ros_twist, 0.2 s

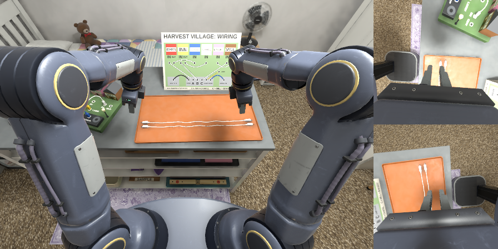R 485 -220 185, 0 -23 -97, -100 1 0, 18. L 486 218 187, 1 23 -97, 100 0 1, 18. Base. Head 0 54. Camera 36 0 697, 58 0 -81, 0 -100 0

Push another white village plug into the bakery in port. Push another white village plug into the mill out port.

right_twist: {linear: {x: 0.036, y: -0.057, z: -0.100}, angular: {x: -0.68, y: 0.00, z: 0.05}}
right_gripper: {position: 0.018}
left_twist: {linear: {x: 0.027, y: -0.039, z: -0.097}, angular: {x: 0.68, y: -0.01, z: 0.05}}
left_gripper: {position: 0.018}
cmd_vel: {linear: {x: 0.000, y: 0.000}, angular: {z: 0.00}}
head: {pan: 0.00, tilt: 0.00}
